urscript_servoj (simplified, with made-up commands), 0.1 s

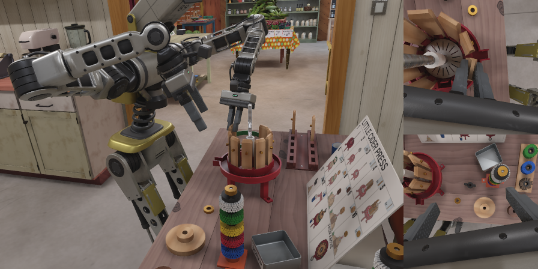R joints 144 72 -122 113 -72 78 10, 426 -296 1126, 37 20 -91, 48 -87 0, 110. L joints 112 26 -114 113 -69 46 -18, 370 -15 973, -2 -42 -91, -100 6 0, 11. Torso joints 408. Base. Camera 802 -896 1394, -49 77 -41, 86 51 -6
right: servoj([2.5165, 1.2617, -2.1210, 1.9780, -1.2635, 1.3667, 0.1762])
right: rq_move(0)
left: servoj([1.9483, 0.4589, -1.9905, 1.9693, -1.2061, 0.8017, -0.3070])
left: rq_move(230)
set_torso([0.408])
set_base([0.000, 0.000, 0.0000])

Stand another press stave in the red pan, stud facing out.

left: servoj([1.9322, 0.4537, -2.0053, 1.9694, -1.2303, 0.7826, -0.3003])
left: rq_move(236)
set_base([0.000, 0.000, 0.0002])
